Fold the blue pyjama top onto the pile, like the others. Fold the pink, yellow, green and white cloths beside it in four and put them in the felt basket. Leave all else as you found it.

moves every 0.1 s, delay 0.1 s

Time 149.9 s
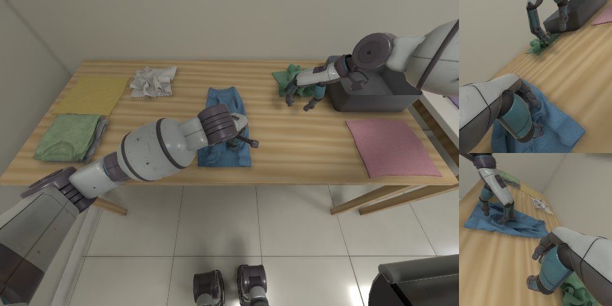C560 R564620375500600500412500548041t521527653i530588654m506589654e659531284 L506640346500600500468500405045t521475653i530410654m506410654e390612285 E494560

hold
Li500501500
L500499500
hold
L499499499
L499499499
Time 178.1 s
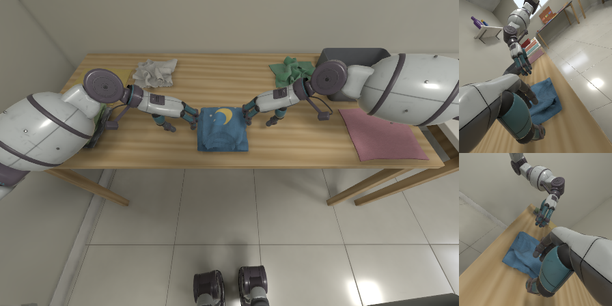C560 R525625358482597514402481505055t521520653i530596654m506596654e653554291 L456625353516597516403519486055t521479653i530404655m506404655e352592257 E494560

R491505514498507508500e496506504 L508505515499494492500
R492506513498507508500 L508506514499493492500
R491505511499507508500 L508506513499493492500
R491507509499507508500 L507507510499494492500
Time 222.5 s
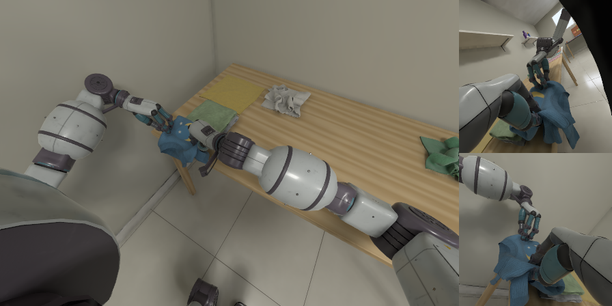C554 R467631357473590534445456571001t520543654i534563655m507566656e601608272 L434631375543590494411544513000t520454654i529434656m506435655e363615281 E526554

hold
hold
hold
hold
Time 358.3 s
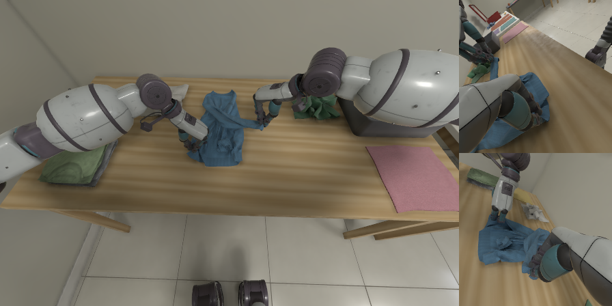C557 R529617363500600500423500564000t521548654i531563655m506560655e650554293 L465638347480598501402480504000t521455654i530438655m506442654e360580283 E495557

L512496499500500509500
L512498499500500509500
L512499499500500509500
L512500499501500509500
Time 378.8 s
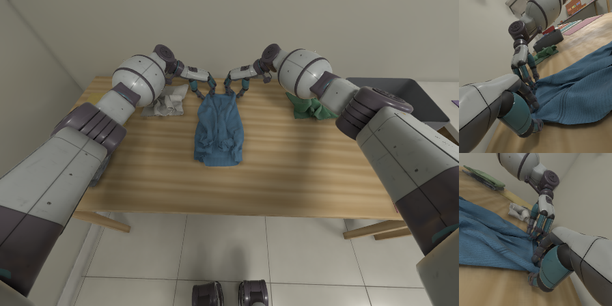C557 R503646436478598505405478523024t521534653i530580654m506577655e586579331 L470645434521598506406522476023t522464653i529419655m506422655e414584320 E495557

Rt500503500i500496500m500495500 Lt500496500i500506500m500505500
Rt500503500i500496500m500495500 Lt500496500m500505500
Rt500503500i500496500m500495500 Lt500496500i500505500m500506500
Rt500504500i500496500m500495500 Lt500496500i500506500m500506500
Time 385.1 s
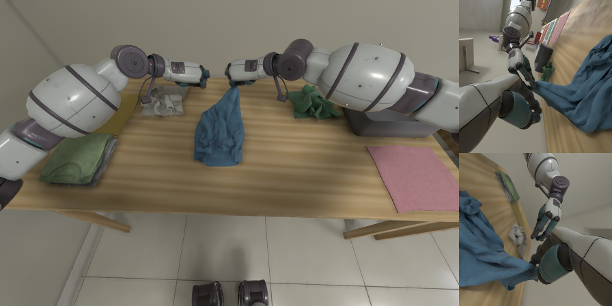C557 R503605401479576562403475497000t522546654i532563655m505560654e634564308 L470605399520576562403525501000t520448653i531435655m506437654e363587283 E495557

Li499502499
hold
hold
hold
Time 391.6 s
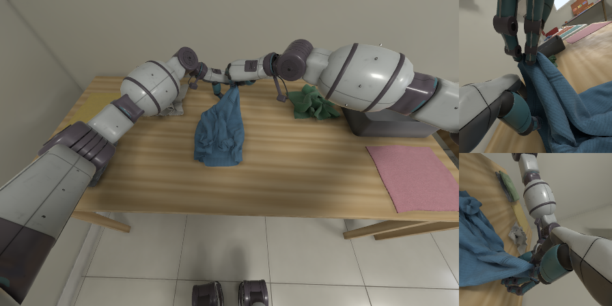C557 R503606401479576562403475497000t522546654i532563655m505560654e634564308 L498637418523597507407524471006t521459653i529435655m506430654e405591312 E495557

Lt500496500m500504500
Lt500495500m500505500
Lt500494500m500505500
Lt500494500m500505500
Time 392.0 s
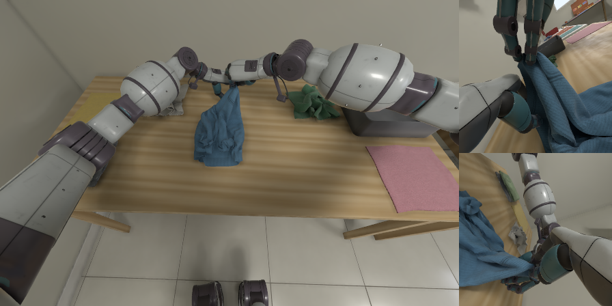C557 R503606401479576562403475497000t522546654i532563655m505560654e634564308 L498637418523597507407524471000t521456654i531437655m506435654e405591312 E495557

Lt501493498i499504499m500501499
Lt502482494i498512495m500505497
Lt503472489i498520492m500508496
Lt504469488i498522491m500509496
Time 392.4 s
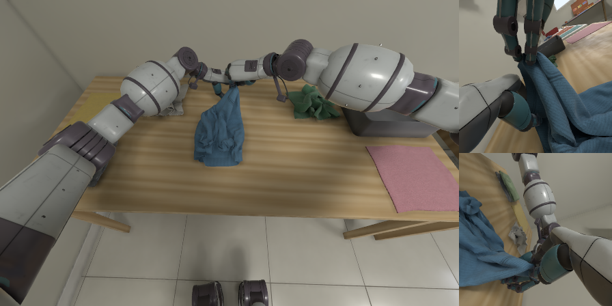C557 R503606401479576562403475497000t522546654i532563655m505560654e634564308 L498637418523597507407524471000t520455654i530436655m506438653e405591312 E495557

L501500499
Lt505468487m501507496
hold
L500500499
hold
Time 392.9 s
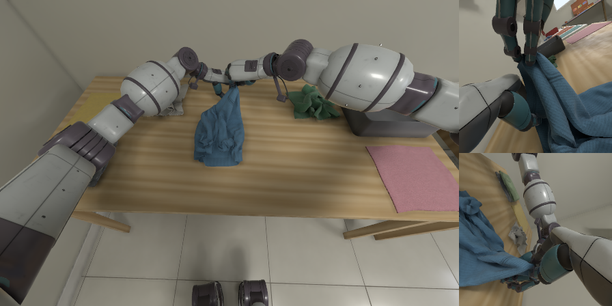C557 R503606401479576562403475497000t522546654i532563655m505560654e634564308 L498637417523597507407524471000t520454654i532439655m505441653e405592312 E495557

hold
L500500500
hold
L501500499
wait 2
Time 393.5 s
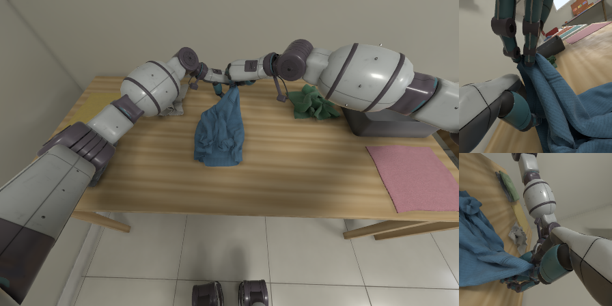C557 R503606401479576562403475497000t522546654i532563655m505560654e634564308 L499637417523597507407525471000t520454654i532439655m505441653e405592312 E495557

L500500499
hold
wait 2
L501500499
hold
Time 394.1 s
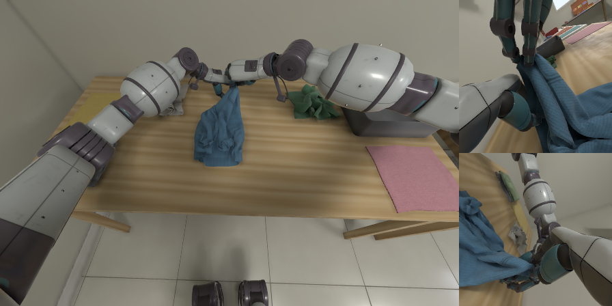C557 R503606401479576562403475497000t522546654i532563655m505560654e634564308 L499637417523597507407524471000t520454654i532439655m505441653e404592312 E495557

hold
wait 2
L495499499501498500500
L490498498503497500500
R500500500 L483496497505495500500
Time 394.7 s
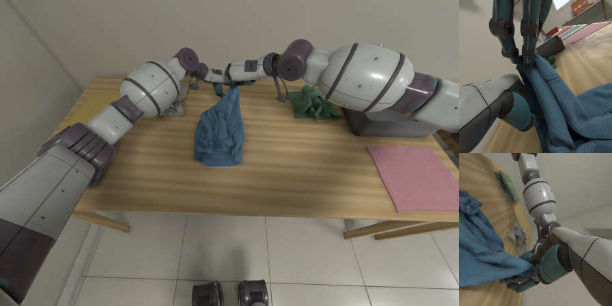C557 R503606401479576562403475498000t522546654i532563655m505560654e634564308 L498637416523597508408525470000t520454654i532439655m505441653e403592311 E495557

L479494495506494499500e471503483
L475492494507494499500e468502481
L475491493507495499500e470502480
L476489493506495499500e472500480
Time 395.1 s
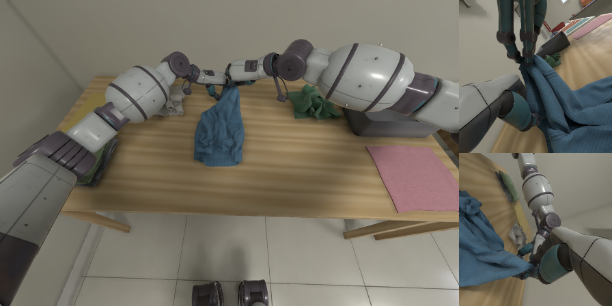C557 R503606401479576561403475497000t522546654i532563655m505560654e634564308 L490634415523596518410528465000t520454654i532439655m505441653e392593304 E495557

L477487492506495498500e473499481
L479485491505495498500
L480485490505495499500
L482482490506495499500
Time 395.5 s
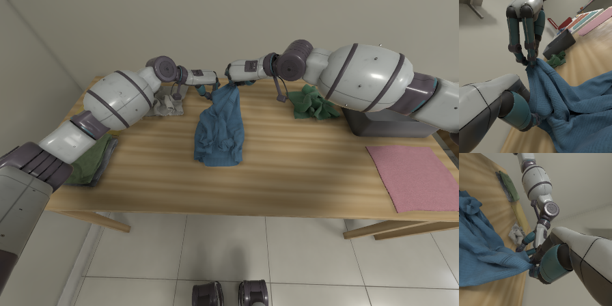C557 R503606401479576561403475497000t522546654i532563655m505560654e634564308 L480629412523593528414533461000t520454654i532439655m505441653e380593296 E495557

L484481489506495499500
L486480488505495499500
L487480488505495499500
L489478488506495499500
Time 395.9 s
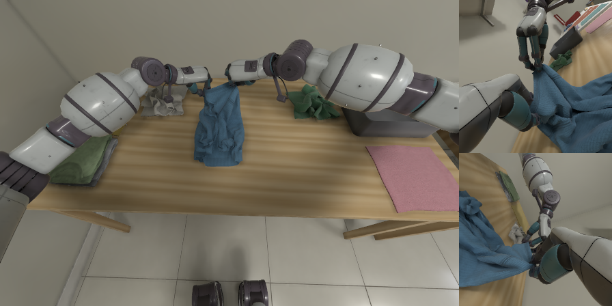C557 R503606401479576561403475497000t522547654i532563655m505560654e634564308 L473620407521590537418537457000t520454654i532439655m505441653e371591289 E495557

L491477487506494499500
L494478487507494499500
L497480489507494499500
L499485491505495499500
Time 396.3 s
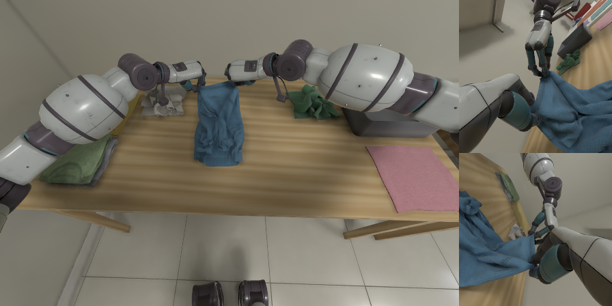C557 R503606401478576561403475497000t522547654i532563655m505560654e634564308 L469611403518586547422542454000t520454654i532439655m505441653e364591281 E495557

L499490494504497499500
L499495497
L499498499501499500500
hold
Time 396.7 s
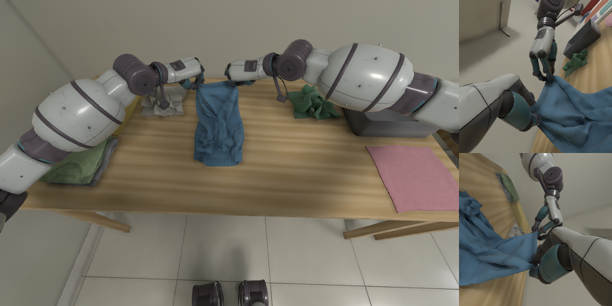C557 R503606401478576561403475497000t522547654i532563655m505560654e634564308 L469606400517583553425546452000t520454654i532438655m505441653e363593278 E495557

hold
hold
hold
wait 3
R501499495502500499500 L500499495501501500500
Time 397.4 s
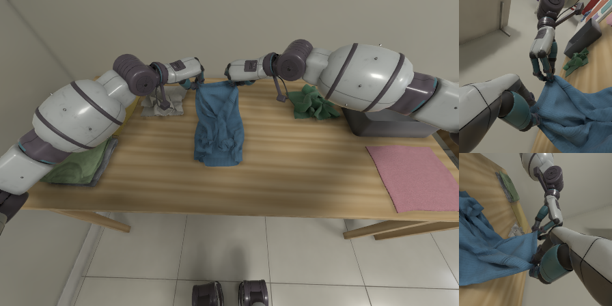C557 R503606401478576562403475497000t522547654i532563655m505560654e634564308 L469606400516583554425546452000t520453654i532438655m505441653e363593278 E495557

R500498488503500499500 L501497489503502501500
R500496480505500499500 L502496481505502501500
R499496475506499499500 L502496476506502502500
R500498472506499499500 L502498473506503502500e488500482
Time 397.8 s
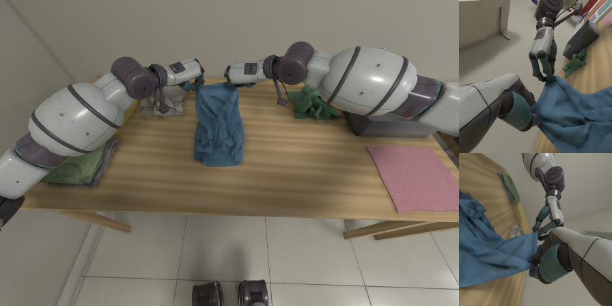C557 R503605396479573565403476496000t522547654i532563655m505560654e636565306 L470604396516581557424547455000t520454654i532438655m505441653e362594275 E495557

R500500472506499499500 L501499473506503501500
R500502472506499499500 L501501472505502501500
R501502472506499499500 L500502472505502502500
R501502473506500499500 L501502472505503502500
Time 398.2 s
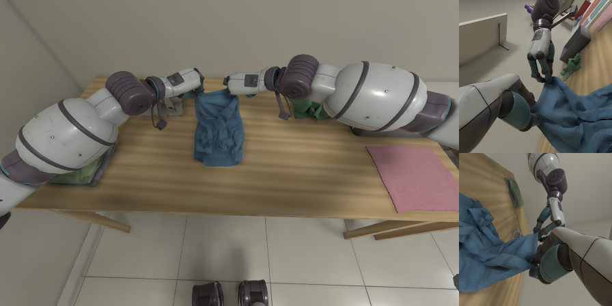C557 R502604385479568571403478492000t522547654i532563655m505560654e641569299 L470604384516576563422549461000t520454654i532438655m505441653e357596266 E495557

R501503473505500499500 L501503473505502501500
R501506473505499499500 L500505473505502501500
R501508473505499499500 L500508473505502502500
R500511473505499499500 L500510474505502502500
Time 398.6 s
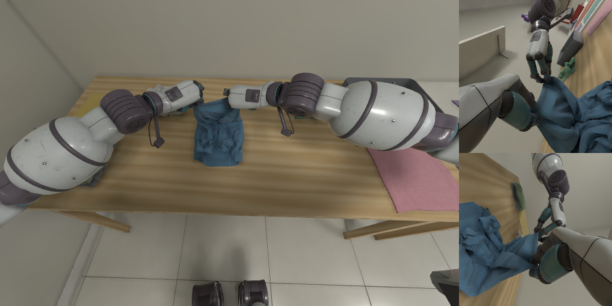C557 R503605373479562576403479489000t522547654i532563655m505560654e644575292 L471605373516571569420550467000t520453654i532438655m505441653e354598256 E495557

R501511475506500499500e506513483 L501511474505502501500
R501513476506500498500e505513483 L500513475505502502500
R501514475505499498500 L500514475505502502500
R500515476505499499500 L500514476505502502500
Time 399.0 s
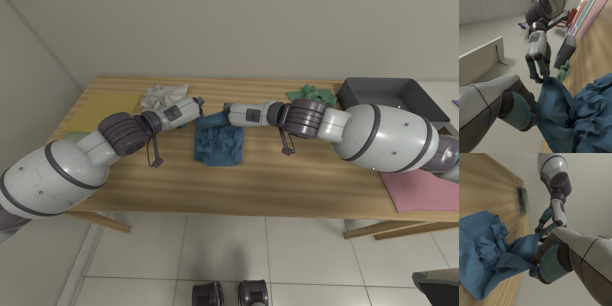C557 R503609362479556580402482487000t522547654i532563655m505560654e647581285 L471609362516566573418550473000t520453654i532438655m505441653e352601246 E495557

R501517477506500499500 L501517477505501502500
R500518478506500499500 L501518478505501502500
R501519479506499499500 L500519478506502502500
R500520480506499499500 L499519480506502502500
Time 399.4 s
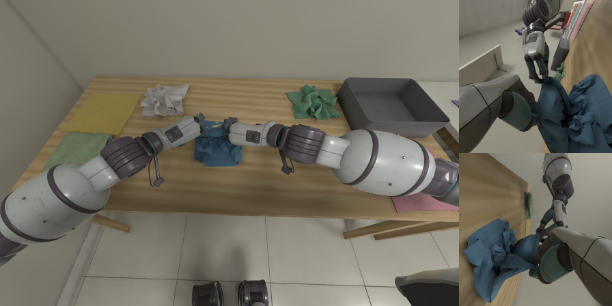C557 R503616353479549584402485485000t522547654i532563655m505560654e648588276 L471616352516561578416550478000t520453653i532438655m505441653e352605234 E495557

R501521481505500498500 L500520481505502502500
R501522482504500498500 L501522481504502502500
R501522484504500498500 L500521483504502503500
R500518488503500499500 L500518487
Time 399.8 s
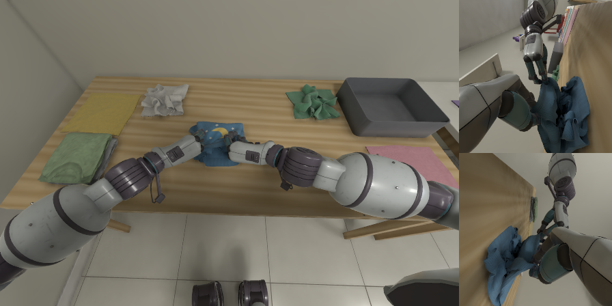C557 R504624344479544587402488482000t522547654i532563655m505560654e648596267 L472624344516555582414549484000t520453653i532438655m505441653e353609222 E495557

R500513491502500499500 L500513491502501502500
R501508496 L500508496
R501503499 L499503499
hold
